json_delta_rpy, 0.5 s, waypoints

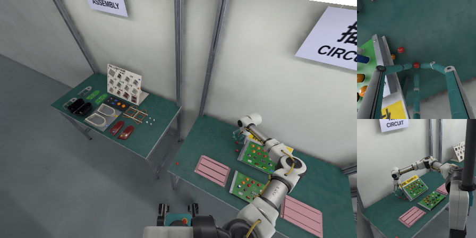R 627 -492 818, 0 0 -100, 100 4 0, 28, tips 0 -21 199, 18 10 199, -18 10 199. Base. Camera 76 -10 1882, 58 1 -81, 0 -100 -1

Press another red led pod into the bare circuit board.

{"arm": {"position": {"x": 0.9, "y": -1.8, "z": -24.8}, "thumb": {"thumb_x": 0.0, "thumb_y": 0.5, "thumb_z": 0.1}, "index": {"index_x": -0.7, "index_y": 0.2, "index_z": 0.1}, "middle": {"middle_x": 0.6, "middle_y": -0.3, "middle_z": 0.2}}, "base": {"forward": -0.1, "left": 0.0, "turn_left": 0.0}}
